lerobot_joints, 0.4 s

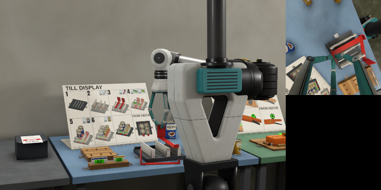R joints 91 40 -78 86 -91 101 111, 569 -154 934, -5 0 -100, -43 90 2, 0, tips 0 -4 199, 7 5 199, -4 2 199. Torso joints 293. Base. Camera -892 672 1298, 89 -44 -14, -45 -89 2
{"j1.pos": 91.5, "j2.pos": 39.9, "j3.pos": -78.4, "j4.pos": 86.2, "j5.pos": -91.4, "j6.pos": 101.5, "j7.pos": 110.7, "grip.pos": 0, "thumb_x.pos": 0.0, "thumb_y.pos": -4.3, "thumb_z.pos": 198.6, "index_x.pos": 7.0, "index_y.pos": 4.7, "index_z.pos": 199.2, "middle_x.pos": -4.3, "middle_y.pos": 2.4, "middle_z.pos": 198.6, "t1.pos": 293.2, "forward.pos": 0.0, "left.pos": 0.0, "turn_left.pos": 0.0}

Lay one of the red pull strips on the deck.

{"j1.pos": 90.4, "j2.pos": 40.2, "j3.pos": -78.8, "j4.pos": 86.8, "j5.pos": -92.3, "j6.pos": 100.1, "j7.pos": 110.6, "grip.pos": 9, "thumb_x.pos": 0.0, "thumb_y.pos": 10.3, "thumb_z.pos": 192.8, "index_x.pos": -12.9, "index_y.pos": -7.4, "index_z.pos": 190.2, "middle_x.pos": 14.7, "middle_y.pos": -8.5, "middle_z.pos": 189.6, "t1.pos": 293.2, "forward.pos": 0.0, "left.pos": 0.0, "turn_left.pos": 0.0}
